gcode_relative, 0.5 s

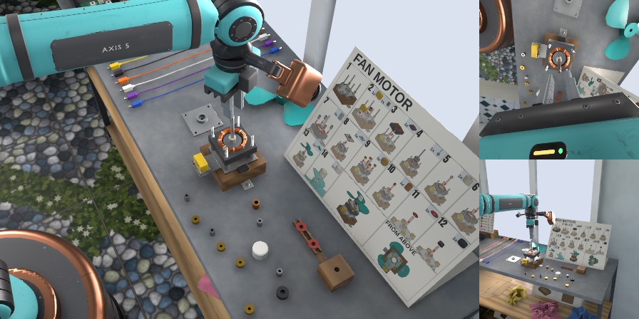R 678 115 203, 0 0 -100, 76 65 0, 22. Camera 542 -517 926, 13 57 -81, 97 -23 0

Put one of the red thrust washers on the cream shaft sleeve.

G91 G1 X32.8 Y-61.1 Z-45.4 A0.1 B0.0 C-7.9 S33.8
